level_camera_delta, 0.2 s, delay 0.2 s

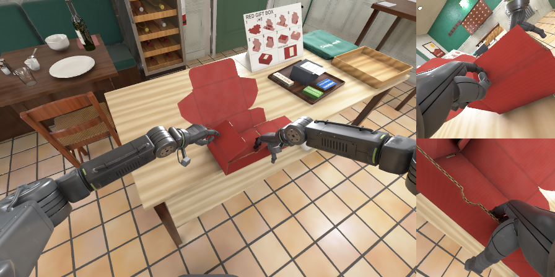R 218 615 433, 2 99 -15, -52 14 84, 81, tips 13 -6 103, 18 88 105, 3 90 105, -11 90 102, -23 87 86. L -7 550 435, 28 92 26, -69 38 -62, 0, tips 28 -65 80, 24 -91 102, 4 -34 54, -9 -32 50, -18 -32 46. Base. Head 0 50. Camera 1418, 0 77 64, 100 0 0

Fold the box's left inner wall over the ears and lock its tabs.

R502507496497500499487t500498500i500502500m501491503r500500500l500501500 L508509514500509501500t500501500i501501501m500500501r500500500l500500500 B500500500
